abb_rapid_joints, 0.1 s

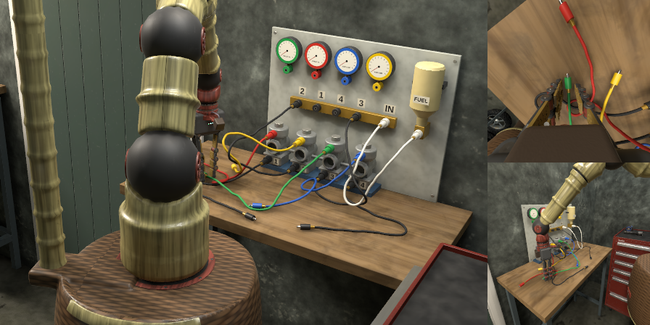R joints -7 30 30 78 -1 43 -33, 657 73 23, -3 -2 -100, 66 -75 0, 26. Torso joints 241. Base. Camera -915 -298 746, 91 15 -39, 18 -98 3
MoveAbsJ [-6.9,29.9,29.6,78.4,-1.1,43.4,-33.4], vmax, fine, tool0;
g_MoveTo 26.4;
Set_torso [240.9];
Set_base [0.0,0.0,0.0];

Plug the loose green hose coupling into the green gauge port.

g_MoveTo 0.0;
Set_base [0.2,-0.1,0.0];
